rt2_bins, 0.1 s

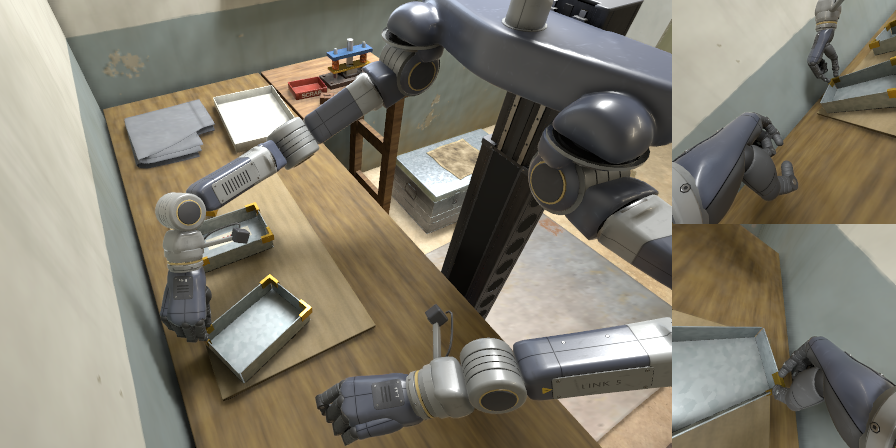R 651 -10 76, 1 1 -100, 42 91 1, 6, tips 15 31 124, 16 60 125, 7 44 74, -10 40 66, -22 39 60. L 502 267 130, 31 -15 -94, -85 40 -35, 14, tips 18 -26 106, 17 -68 108, 6 -44 74, -10 -40 66, -21 -39 59. Base. Camera 608 437 761, -33 -61 -72, -88 48 0

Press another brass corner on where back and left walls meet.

0 128 128 131 128 128 128 240 129 127 128 128 128 128 128 128 128 128 128 128 128 128 128 128 128 128 128 128 128 216 128 128 128 128 128 128 128 128 128 128 128 128 128 128 128 128 128 128
